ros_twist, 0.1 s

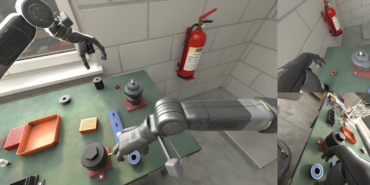R 315 75 45, 0 0 -100, -30 95 0, 61, tips 15 9 125, 24 85 126, 6 85 125, -10 40 66, -21 39 60. L 601 287 233, -5 -13 -99, -92 38 -1, 75, tips 15 -2 124, 24 -92 126, 7 -91 125, -10 -41 66, -22 -39 60. Base. Head 10 32. Camera 197 18 478, 69 15 -71, 17 -98 -4

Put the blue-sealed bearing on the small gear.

right_twist: {linear: {x: -0.006, y: -0.006, z: -0.085}, angular: {x: 0.00, y: 0.00, z: 0.00}}
right_gripper: {position: 0.055}
right_thumb: {thumb_x: -0.009, thumb_y: -0.079, thumb_z: 0.000}
right_index: {index_x: 0.000, index_y: 0.021, index_z: 0.000}
right_middle: {middle_x: 0.000, middle_y: 0.030, middle_z: 0.000}
right_ring: {ring_x: -0.010, ring_y: 0.000, ring_z: 0.019}
right_little: {little_x: 0.000, little_y: 0.000, little_z: 0.020}
left_twist: {linear: {x: 0.000, y: 0.000, z: 0.000}, angular: {x: 0.00, y: 0.00, z: 0.00}}
left_gripper: {position: 0.075}
left_thumb: {thumb_x: 0.000, thumb_y: 0.000, thumb_z: 0.000}
left_index: {index_x: 0.000, index_y: 0.000, index_z: 0.000}
left_middle: {middle_x: 0.000, middle_y: 0.000, middle_z: 0.000}
left_ring: {ring_x: 0.000, ring_y: 0.000, ring_z: 0.000}
left_little: {little_x: 0.000, little_y: 0.000, little_z: 0.000}
cmd_vel: {linear: {x: 0.000, y: 0.000}, angular: {z: 0.00}}
head: {pan: 0.00, tilt: 0.00}
